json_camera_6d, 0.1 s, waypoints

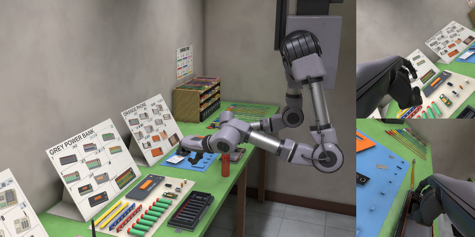R 287 163 1976, 2 95 30, 54 -26 80, 2, tips 15 34 108, 22 57 109, 5 45 65, -12 42 58, -28 40 52. L 27 149 1392, -37 74 56, 69 62 -37, 10, tips 16 -29 108, 22 -64 110, 5 -43 74, -11 -40 66, -27 -37 59. Base. Camera 758, -2 -95 -30
{"right": {"position": [0.287, 0.163, 1.976], "rotation": [-0.841, -0.147, 0.521, 0.541, -0.258, 0.801], "gripper": 0.002, "thumb": [0.015, 0.034, 0.108], "index": [0.022, 0.057, 0.109], "middle": [0.005, 0.045, 0.065], "ring": [-0.012, 0.042, 0.058], "little": [-0.028, 0.040, 0.052]}, "left": {"position": [0.027, 0.149, 1.392], "rotation": [0.621, -0.248, 0.744, 0.690, 0.624, -0.368], "gripper": 0.010, "thumb": [0.016, -0.029, 0.108], "index": [0.022, -0.064, 0.110], "middle": [0.005, -0.043, 0.074], "ring": [-0.011, -0.040, 0.066], "little": [-0.027, -0.037, 0.059]}, "base": [0.000, 0.000, 0.000]}

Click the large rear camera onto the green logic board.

{"right": {"position": [0.287, 0.164, 1.976], "rotation": [-0.841, -0.146, 0.521, 0.541, -0.257, 0.801], "gripper": 0.006, "thumb": [0.015, 0.031, 0.108], "index": [0.022, 0.060, 0.109], "middle": [0.005, 0.045, 0.065], "ring": [-0.012, 0.042, 0.058], "little": [-0.027, 0.040, 0.052]}, "left": {"position": [0.027, 0.149, 1.392], "rotation": [0.620, -0.259, 0.741, 0.694, 0.621, -0.364], "gripper": 0.011, "thumb": [0.015, -0.027, 0.109], "index": [0.023, -0.064, 0.110], "middle": [0.005, -0.043, 0.074], "ring": [-0.012, -0.040, 0.065], "little": [-0.027, -0.038, 0.059]}, "base": [0.000, 0.000, 0.000]}
